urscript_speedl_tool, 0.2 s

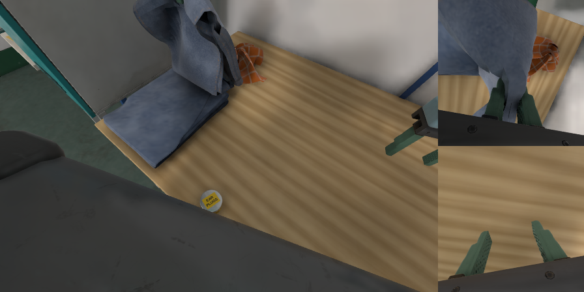R 392 321 182, 0 100 0, 94 0 -33, 59. L -83 166 519, 22 94 25, 61 -33 72, 16. Base. Head 20 58. Camera 1273, 0 85 53, 100 0 0

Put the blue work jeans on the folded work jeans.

speedl(in_tool([0.000, 0.000, 0.000, 0.00, 0.00, 0.00]), a=5) # right
rq_move(117) # right
speedl(in_tool([0.004, -0.125, 0.044, 0.04, -0.01, -0.01]), a=5) # left
rq_move(232) # left
set_base([0.000, 0.000, 0.00])
set_head([0.00, 0.00])
